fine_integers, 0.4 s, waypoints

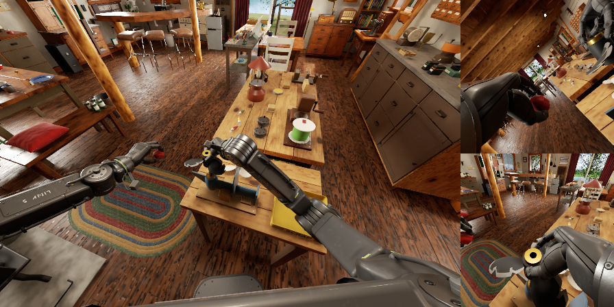R 532 42 282, 8 61 -79, 99 -14 0, 22, tips 11 15 105, 16 62 106, 5 37 54, -8 33 49, -18 33 44. L 556 234 271, 54 -29 -79, -70 37 -61, 25, tips 13 -20 104, 20 -58 105, 5 -57 105, -8 -36 47, -18 -35 43. Base. Camera 141 -12 714, 67 -5 -74, -8 -100 0
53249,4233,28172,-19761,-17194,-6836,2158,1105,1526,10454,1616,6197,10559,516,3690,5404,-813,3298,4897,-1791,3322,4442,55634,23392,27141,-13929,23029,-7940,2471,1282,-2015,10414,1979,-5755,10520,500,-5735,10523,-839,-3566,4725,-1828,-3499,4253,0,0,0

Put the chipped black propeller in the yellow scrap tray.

51284,-3491,30050,-21710,-15364,-7453,723,1760,4420,9552,1665,3547,9641,515,3786,5284,-813,3442,4803,-1789,3420,4374,55631,23287,27202,-13947,23079,-7936,1075,1388,-3624,9960,1896,-4916,10254,496,-4941,10267,-859,-3502,4717,-1768,-3408,4325,16,-7,2
